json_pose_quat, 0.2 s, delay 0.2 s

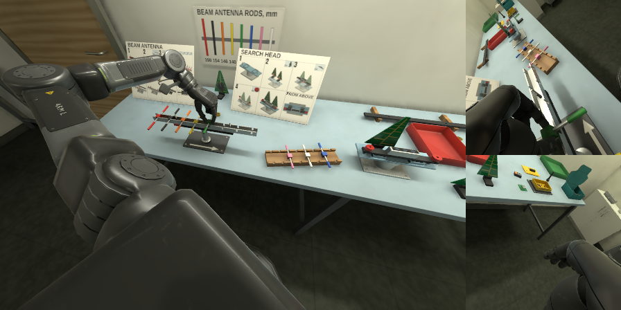R 278 -502 255, 1 1 -100, 92 -38 0, 96, tips 15 -12 123, 21 106 124, 4 106 125, -13 107 122, -28 104 102. L 342 483 137, 0 -1 -100, -50 86 0, 5, tips 15 -33 124, 16 -60 125, 7 -45 63, -10 -43 56, -22 -42 51. Base. Head 45 50. Camera 60 54 544, 43 45 -79, 70 -71 -2
{"right": {"position": [0.278, -0.502, 0.255], "rotation": [0.001, -0.832, -0.555, -0.005], "gripper": 0.096, "thumb": [0.015, -0.012, 0.123], "index": [0.021, 0.106, 0.124], "middle": [0.004, 0.106, 0.125], "ring": [-0.013, 0.107, 0.122], "little": [-0.028, 0.104, 0.102]}, "left": {"position": [0.342, 0.483, 0.137], "rotation": [0.003, 0.261, -0.965, 0.003], "gripper": 0.005, "thumb": [0.015, -0.033, 0.124], "index": [0.016, -0.060, 0.125], "middle": [0.007, -0.045, 0.063], "ring": [-0.010, -0.043, 0.056], "little": [-0.022, -0.042, 0.051]}, "base": [0.000, 0.000, 0.000], "head": [0.780, 0.880]}

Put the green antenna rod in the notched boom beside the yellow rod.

{"left": {"position": [0.342, 0.483, 0.125], "gripper": 0.000, "thumb": [0.017, -0.046, 0.120], "index": [0.018, -0.047, 0.120], "ring": [-0.011, -0.043, 0.056], "little": [-0.021, -0.041, 0.052]}}
